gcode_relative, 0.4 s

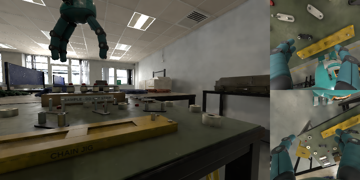R 285 -131 289, 0 0 -100, 2 100 0, 110, tips 0 -64 146, 12 63 147, -12 63 147. L 436 154 185, 0 0 -100, -14 -99 0, 110, tips 0 64 146, 12 -63 147, -12 -63 147. Base. Camera 185 2 102, 100 3 -5, 3 -100 0

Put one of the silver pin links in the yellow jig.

T1 G91 G1 X19.7 Y-19.0 Z-95.3 A-0.1 B0.0 C-2.2 S89.4
T1 M100 (thumb) 0.0 8.7 0.0
T1 M100 (index) 0.0 -9.2 -0.1
T1 M100 (middle) 0.0 -9.2 -0.1
T2 G91 G1 X70.3 Y-9.7 Z-67.6 A0.3 B-0.3 C-21.7 S88.9
T2 M100 (thumb) 0.0 -9.2 0.1
T2 M100 (index) 0.0 10.2 0.0
T2 M100 (middle) 0.0 10.2 0.0
